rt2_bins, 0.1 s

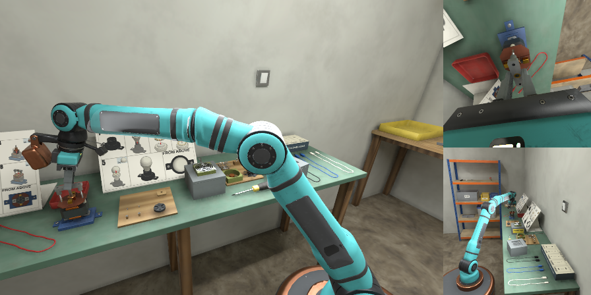R 805 602 147, 9 25 -96, -94 35 0, 19. Camera 63 644 521, 66 -65 -39, -69 -72 2

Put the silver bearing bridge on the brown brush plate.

0 128 128 126 128 128 128 255
